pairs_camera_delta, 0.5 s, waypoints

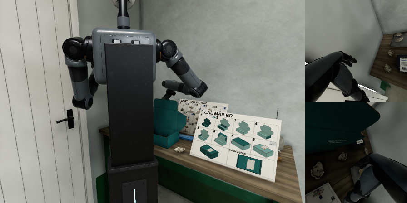R 125 60 1359, 31 85 42, -95 22 23, 92, tips 17 -8 123, 28 97 126, 6 103 125, -13 40 67. L -394 -147 1178, 1 98 18, 26 17 -95, 96, tips 17 13 122, 29 -106 123, 6 -107 125, -18 -107 121. Base. Camera 501, -1 -98 -18

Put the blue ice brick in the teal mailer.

R: position x=+76 y=+59 z=-37 rotation rx=-5.7 ry=-22.9 rz=-1.9 grip=-13 thumb thumb_x=+0 thumb_y=+11 thumb_z=+2 index index_x=+0 index_y=-1 index_z=+0 middle middle_x=+0 middle_y=-8 middle_z=+0 ring ring_x=+0 ring_y=+0 ring_z=-2 | L: position x=+0 y=+0 z=+0 | base forward=+0 left=+0 turn_left=+0.0
